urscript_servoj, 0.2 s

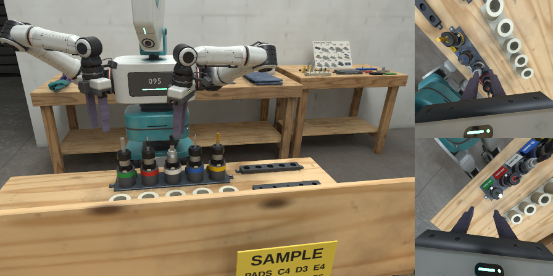R joints 147 45 -120 122 -51 83 112, 333 -188 240, 0 0 -100, 75 66 0, 59. L joints 116 31 -94 106 -62 89 -40, 382 76 224, -5 -9 -99, 90 -43 0, 29. Torso joints 329. Base. Camera 1347 31 611, -91 14 -39, 14 99 1
servoj([2.5574, 0.7913, -2.1031, 2.1264, -0.8954, 1.4567, 1.9607]) # right
rq_move(137) # right
servoj([2.0305, 0.5428, -1.6376, 1.8465, -1.0736, 1.5513, -0.7056]) # left
rq_move(196) # left
set_torso([0.329])
set_base([0.000, 0.000, 0.0000])

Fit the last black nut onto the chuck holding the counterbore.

servoj([1.9871, 0.5977, -1.6697, 1.7871, -1.1140, 1.5140, -0.6704]) # left
rq_move(127) # left
set_base([0.000, 0.000, -0.0003])
